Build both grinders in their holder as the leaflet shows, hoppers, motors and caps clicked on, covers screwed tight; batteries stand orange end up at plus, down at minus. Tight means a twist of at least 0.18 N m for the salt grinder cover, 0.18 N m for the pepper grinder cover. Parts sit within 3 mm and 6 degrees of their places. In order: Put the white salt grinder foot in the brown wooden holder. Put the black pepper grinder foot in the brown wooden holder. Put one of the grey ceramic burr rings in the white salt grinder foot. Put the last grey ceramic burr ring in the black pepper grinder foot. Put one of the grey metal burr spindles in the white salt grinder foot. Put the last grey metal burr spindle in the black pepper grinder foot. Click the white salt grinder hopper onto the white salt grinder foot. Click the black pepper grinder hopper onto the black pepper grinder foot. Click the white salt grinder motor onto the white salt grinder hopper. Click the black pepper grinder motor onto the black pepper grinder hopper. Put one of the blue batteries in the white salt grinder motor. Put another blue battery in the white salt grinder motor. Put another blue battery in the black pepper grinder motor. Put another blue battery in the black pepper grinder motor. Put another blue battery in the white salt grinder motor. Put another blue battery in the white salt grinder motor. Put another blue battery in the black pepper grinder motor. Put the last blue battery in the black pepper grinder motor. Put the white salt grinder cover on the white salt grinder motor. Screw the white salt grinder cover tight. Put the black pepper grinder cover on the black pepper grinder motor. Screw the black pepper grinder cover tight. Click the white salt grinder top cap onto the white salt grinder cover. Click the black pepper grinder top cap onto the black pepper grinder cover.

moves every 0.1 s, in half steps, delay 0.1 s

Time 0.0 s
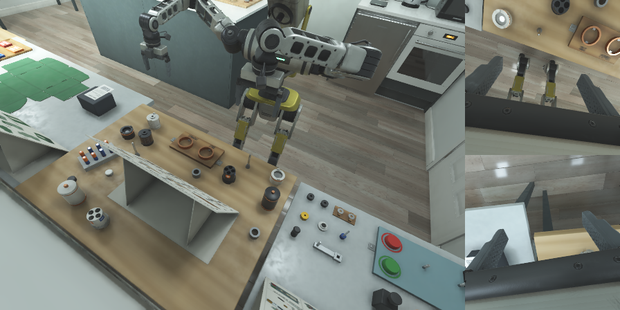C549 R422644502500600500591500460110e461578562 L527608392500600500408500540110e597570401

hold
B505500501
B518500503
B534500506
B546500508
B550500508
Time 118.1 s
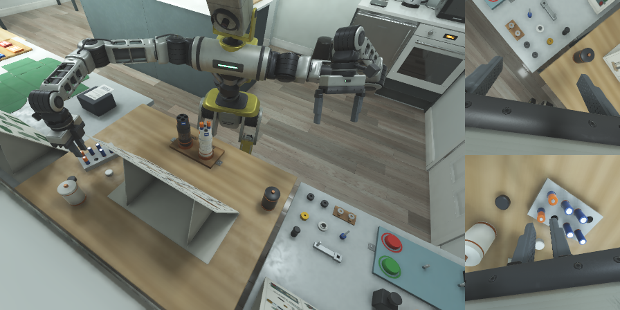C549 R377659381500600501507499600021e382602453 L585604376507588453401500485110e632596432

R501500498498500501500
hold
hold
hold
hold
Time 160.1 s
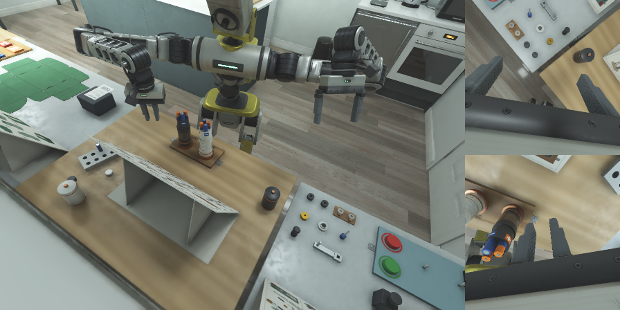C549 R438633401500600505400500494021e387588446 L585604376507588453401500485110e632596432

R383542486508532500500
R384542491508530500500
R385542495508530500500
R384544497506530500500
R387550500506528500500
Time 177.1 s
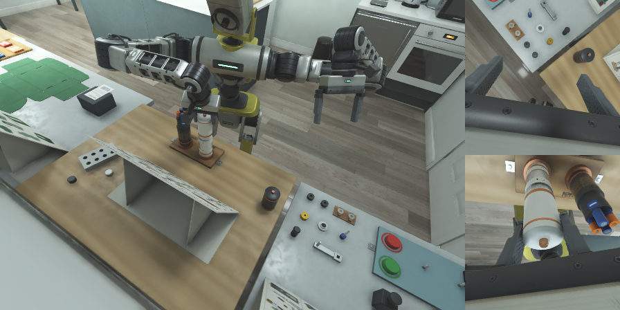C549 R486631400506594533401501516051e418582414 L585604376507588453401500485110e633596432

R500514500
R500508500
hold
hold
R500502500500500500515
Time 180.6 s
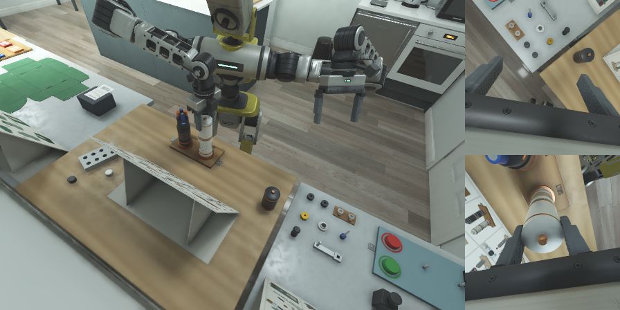C549 R486634400500600500573500568051e421561425 L585604376507588453401500485110e632596432

R498502499500618500500e523464521
R498502499500618500500
R500502500499616502500e531462524
R500502500499616502500
R500502500500616500500
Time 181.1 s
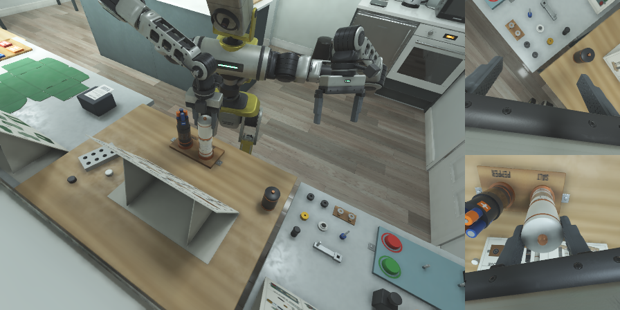C549 R486634400500600500594500466051e427552430 L585604376507588453401500485110e632596432

R498502499500616500500e512488508
R500502500500616500500e502500499
R500502500500616500500e506496502
R500502500500616500500
R500502500500616500500
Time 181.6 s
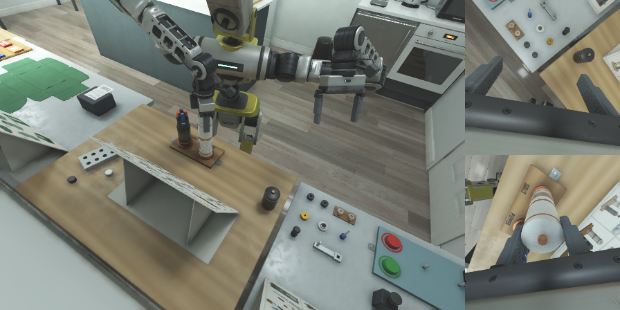C549 R486635400500600500514500401051e431548433 L585604376507588453401500485110e632596432

R500502500500590500500e535474523
R500502500500544500500
R500500500500512500500
hold
hold
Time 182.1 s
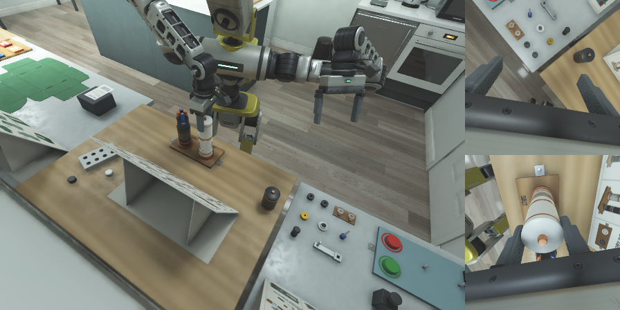C549 R486635400500600500462500408051e437543437 L585604376507588453401500485110e632596432

R500500500500498500511
hold
hold
hold
R500500500500476500500
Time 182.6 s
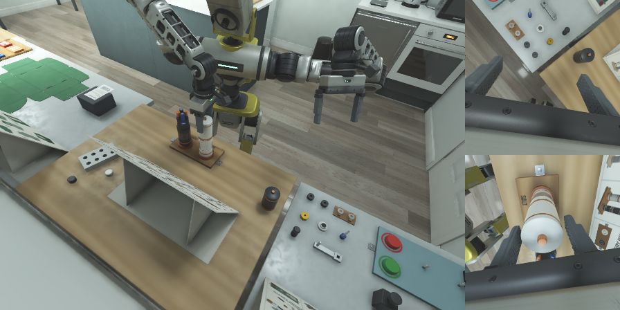C549 R486635400500600500462500407062e436543437 L585604376507588453401500485110e632596432

R500500500500430500500
R500502500502398501500e464530473
R500502500500390500500
R500500500500390500500
R500500500500388500500e471534477
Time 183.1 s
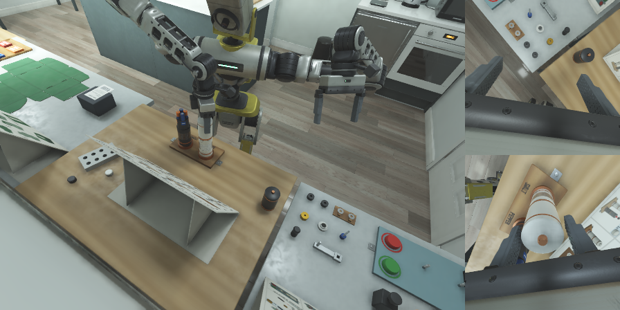C549 R486635400500600500536500407062e430549432 L585604376507588453401500485110e632596432

R501500498500388500500
R500500500500388500500
R500500500500388500500e479534479
R500500500500388500500
R500500500500388500500e486530483
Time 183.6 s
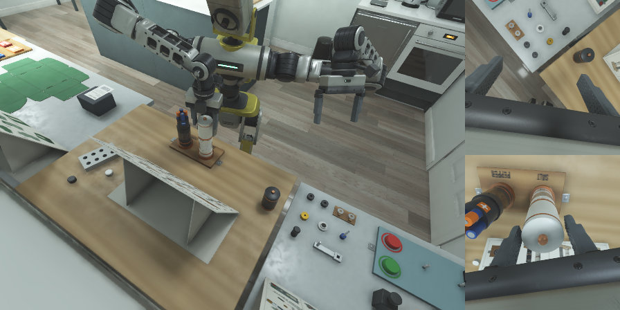C549 R486635400500600500599500486062e422559426 L585604376507588453401500485110e632596432

R500502500499388502500
R500500500499388502500
R500500500500390500500e489530486
R500500500500390500500
R500500500500388500500
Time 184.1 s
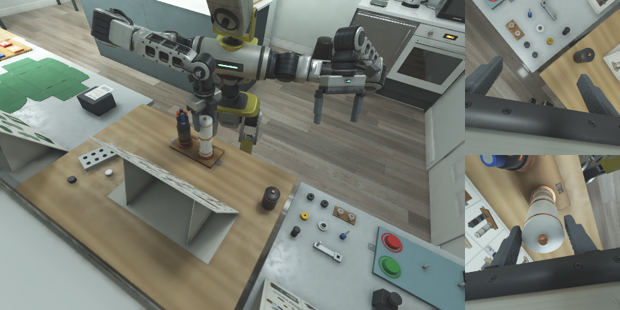C549 R486635399500600500562500579062e418567422 L585604376507588453401500485110e633596432

R500502500500388500500e495526488
R500502500500388500500
R500500500499388502500
R500500500499388502500e497524491
R500500500500388500500
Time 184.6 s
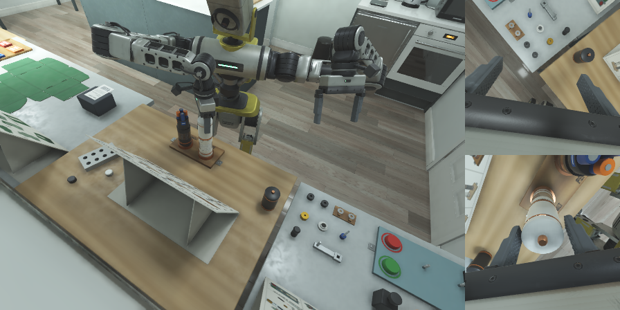C549 R486635399500600500462500593062e416575418 L585604376507588453401500485110e632596432

R500500500500388500500e496522493
R500500500500388500500
R500500500500388500500
R500500500500412500500e499514496
R500500500500458500500
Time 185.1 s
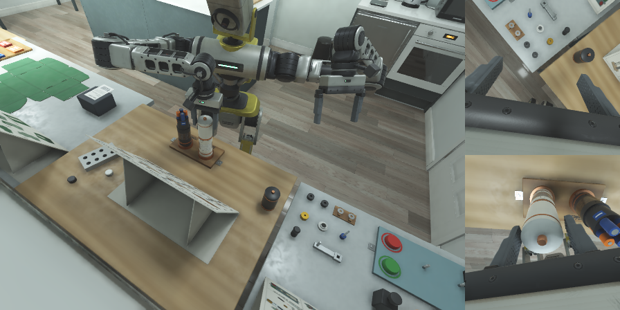C549 R486635400500600500401500515062e416582416 L585604376507588453401500485110e632596432

hold
hold
R500500500500500500500
hold
hold
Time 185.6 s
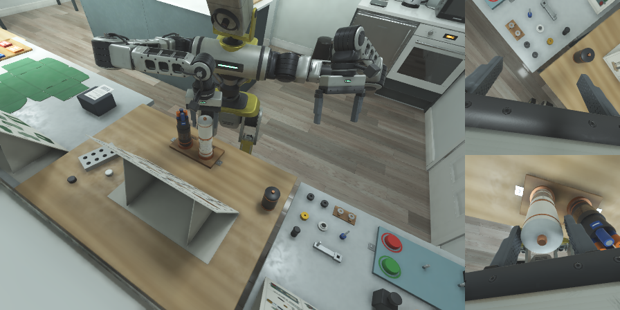C549 R486635400500600500400500504062e416582416 L585604376507588453401500485110e632596432

R500500500500500500486
hold
hold
hold
R500502500500524500500
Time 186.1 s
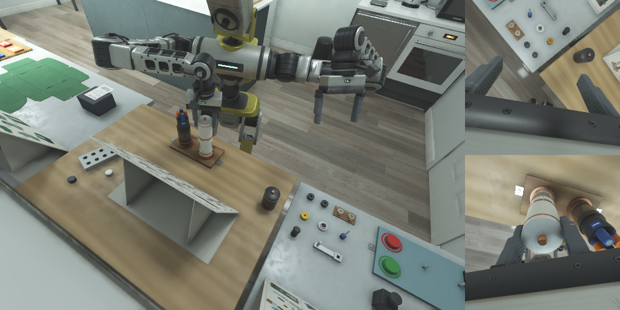C549 R486635400500600500400500504051e416582416 L585604376507588453401500485110e632596432

R500502500500568500500
R500502500500600500500
R500502500500608500500e504476507
R500502500500610500500
R500502500500610500500e503474509
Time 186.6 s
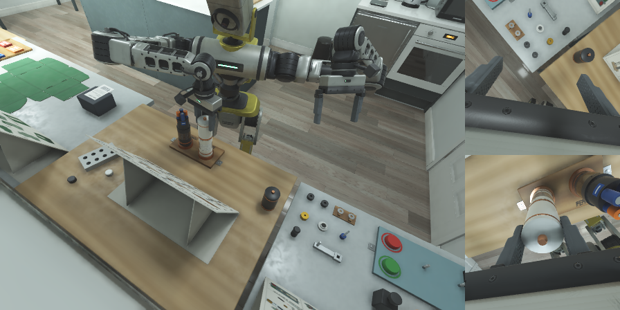C549 R486635400500600500429500571051e416579417 L585604376507588453401500485110e632596432

R500502500500610500500
R500502500500610500500e505474510
R500502500500608500500
R500502500500608500500e507472512
R500502500500610500500
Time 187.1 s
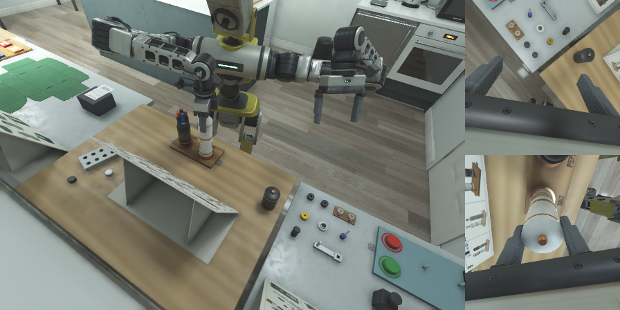C549 R486635400500600500524500597051e417572420 L585604376507588453401500485110e632596432

R500502500500610500500
R500502500500610500500e511470514
R500502500500610500500
R500502500500608500500
R498502499500608500500e514468515
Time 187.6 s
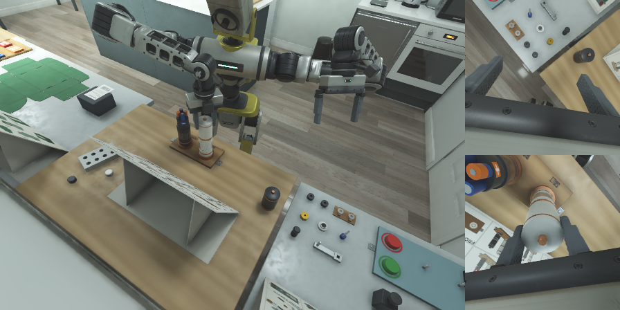C549 R486635400500600500596500530051e420564423 L585604376507588453401500485110e632596432

R500502500500610500500
R500502500500610500500e520466518
R500502500500608500500
R500502500500608500500e525466522
R500502500500610500500
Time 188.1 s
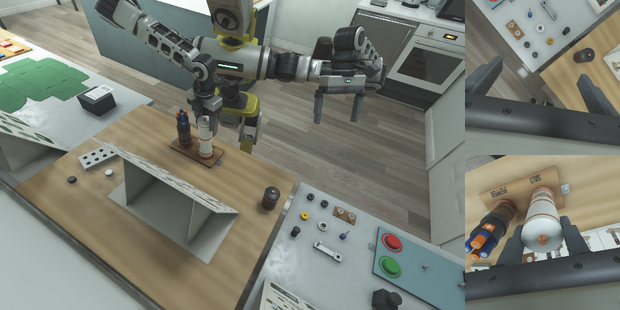C549 R486635400500600500575500434051e424556428 L585604376507588453401500485110e632596432

R498502499500610500500
R498502499500602500500e531468522
R500502500500590500500
R500500500499572502500
R500500500499552502500
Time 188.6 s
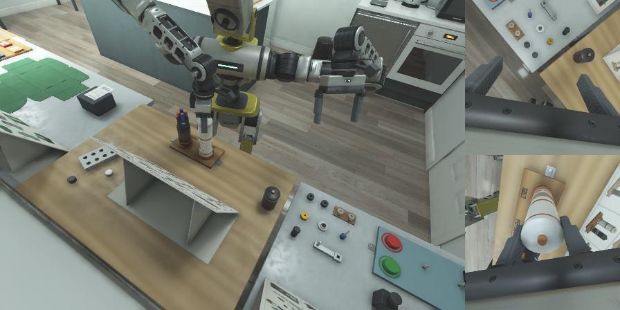C549 R486635400500600500494500400051e431547433 L585604376507588453401500485110e632596432

R501500498500536500500
R501500498500524500500
R500500500500514500500
hold
hold
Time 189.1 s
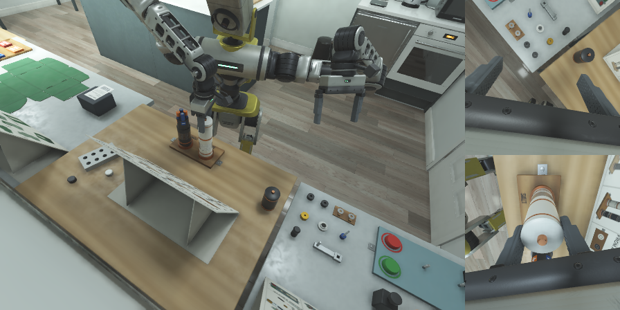C549 R486635400500600500470500405051e434545435 L585604376507588453401500485110e632596432

R500500500498492499500
R501500498498486499500
R501500498500488500500
hold
hold
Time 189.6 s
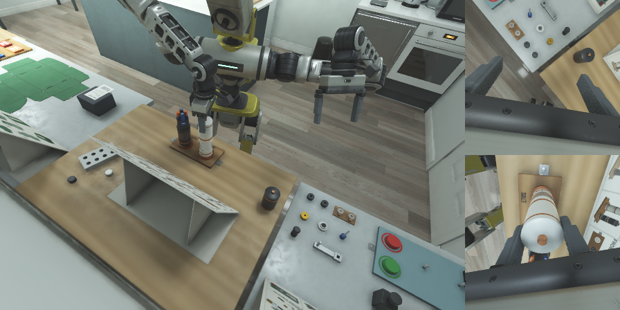C549 R486635400500600500477500403051e434546435 L585604376507588453401500485110e632596432

R500500500498500499519
hold
R500500500500500500500
hold
R500494500
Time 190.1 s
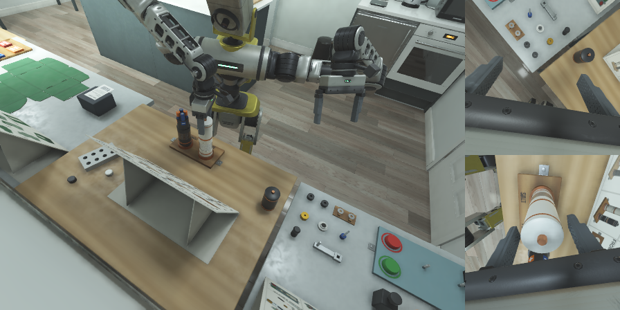C549 R486635400500600500477500403070e434546435 L585604376507588453401500485110e632596432

R500464500
R502436494499494502500e495486524
R512432468500470506500e515496498
R524448438502442515500
R534476420501428519500
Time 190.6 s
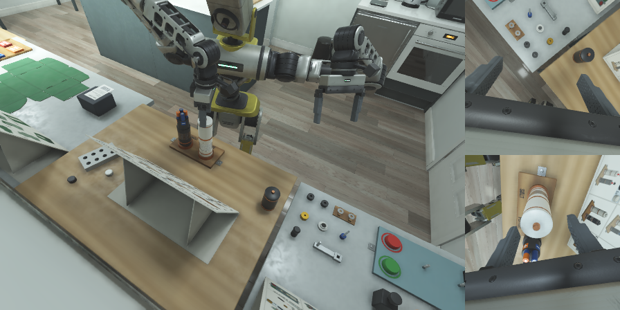C549 R488623395497600500492499400070e434544437 L585604376507588452401500485110e632596432

R540502420499426518500
R543516425495426517500e565534450
R544520430491426516500
R546522434487426515500
R549522439485424514500
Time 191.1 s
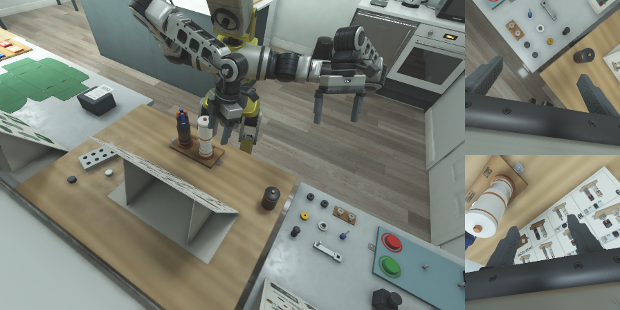C549 R499624375483598488558500419070e449553423 L585604376507588453401500485110e632596432

R552520443484424512500e539524480
R556522444483426509500e532522484
R558522446483426508500e522524483
R560522451482424505500e514528481
R566524455480424503500e506530481
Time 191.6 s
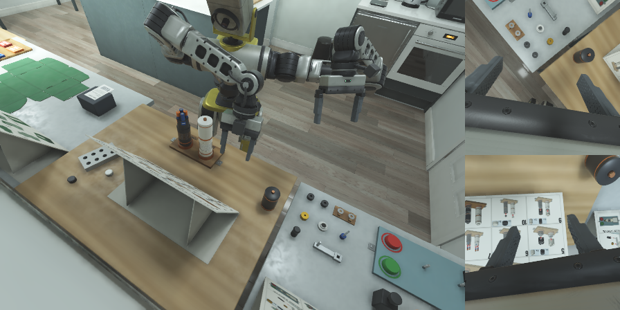C549 R513630359491593464597500475070e459560416 L585604376507588453401500485110e632596432

R571526458480424498500e502534478
R576528460480426496500e501542475
R580532463481426494500e500554471
R584542469484424491500e501566469
R584548477484426489500
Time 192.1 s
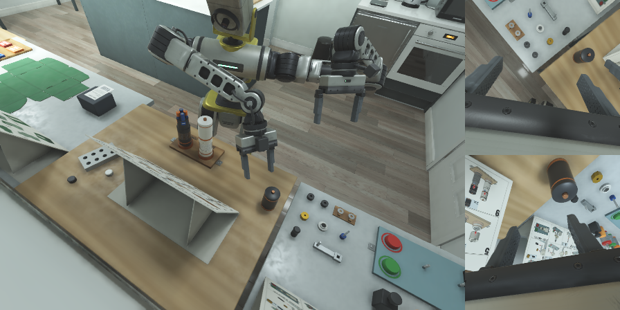C549 R533637348523585453590500544070e460571410 L585604376507588453401500485110e632596432

R567556486486438490500
R546558493490452491500
R524538497494474492500
R508514500
hold
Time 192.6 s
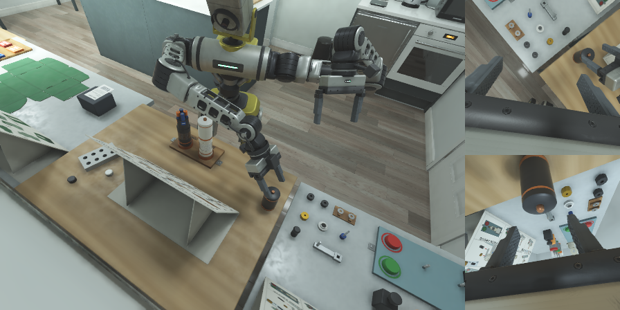C549 R546649345548579461563500577070e460590404 L585604375507588453401500485110e632596432

R499500502500500500500
R498502499
R500520500
R502540501
R502550501
